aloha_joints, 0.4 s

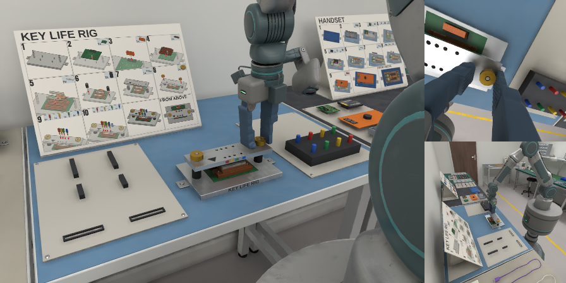R joints -2 35 111 -9 31 162, 551 -5 65, 4 -8 -100, 45 -89 9, 36. Torso joints 172. Base. Camera -105 198 396, 88 -11 -45, -12 -99 2
[-0.027, 0.613, 1.940, -0.149, 0.549, 2.825, 0.40, 0.172, 0.000, 0.000, 0.000]

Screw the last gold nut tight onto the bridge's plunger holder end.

[-0.022, 0.615, 1.935, -0.136, 0.539, 2.646, 0.40, 0.172, 0.000, 0.000, 0.000]
